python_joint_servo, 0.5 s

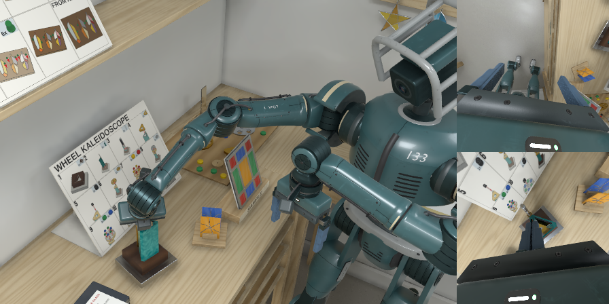R joints 96 30 -119 49 89 -96 134, 562 -414 179, -25 -47 -85, -88 47 0, 1. L joints 103 8 -80 87 -78 102 -99, 415 -31 341, 0 0 -100, 0 -100 0, 110. Torso joints 455. Base. Camera 1119 415 1145, -58 -55 -60, -72 69 6
right.servo_j([1.677, 0.524, -2.083, 0.849, 1.545, -1.683, 2.338])
right.gripper.move(0.001)
left.servo_j([1.795, 0.147, -1.399, 1.522, -1.355, 1.782, -1.725])
left.gripper.move(0.110)
torso.move(0.455)
base.move(0.000, 0.000, 0.000)

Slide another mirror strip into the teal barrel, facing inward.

right.servo_j([1.672, 0.524, -2.082, 0.849, 1.542, -1.679, 2.336])
right.gripper.move(0.016)
left.servo_j([1.795, 0.147, -1.399, 1.521, -1.355, 1.782, -1.725])
